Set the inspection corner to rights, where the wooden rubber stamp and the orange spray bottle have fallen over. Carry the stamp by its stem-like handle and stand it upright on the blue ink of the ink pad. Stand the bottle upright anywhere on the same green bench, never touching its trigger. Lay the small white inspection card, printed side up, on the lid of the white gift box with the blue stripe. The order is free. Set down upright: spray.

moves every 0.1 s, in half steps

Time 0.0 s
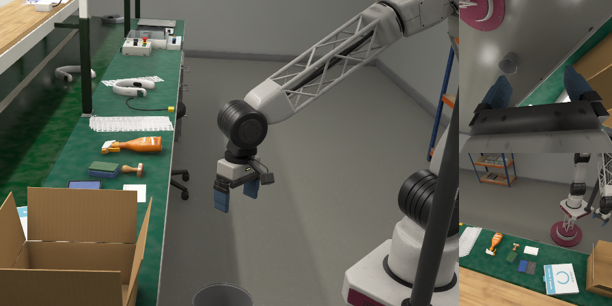C523 R517655556500600500434500424094e643530608

R500500500500500500460
R491506513499502502460
R476514533497506505460
R460524556494510511500
R445532575493512514500
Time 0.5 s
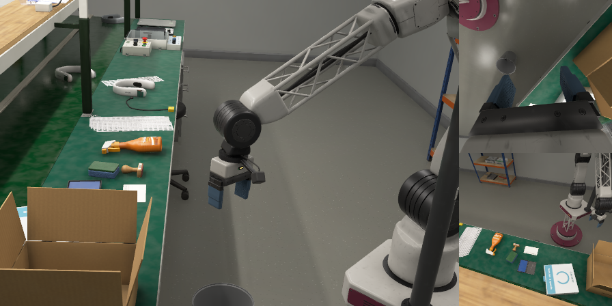C523 R511659564495600497431494428074e642531609

R434536587491514518460
R430538595490514520463
R429538598490516520500
R429540598493516519500
R427538597493516519500e462524512
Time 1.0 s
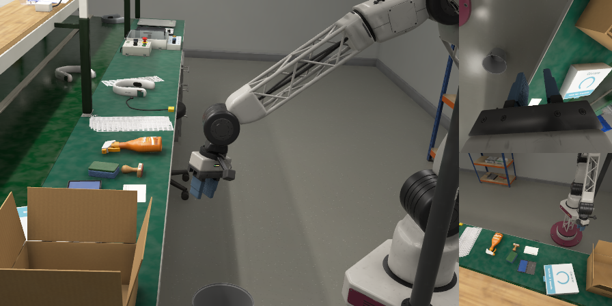C523 R493669588478597491424477439030e634534611

R427536597490516520500
R429538598490516520500
R429538598492516520500
R429538598492516520500
R427538597490516520500
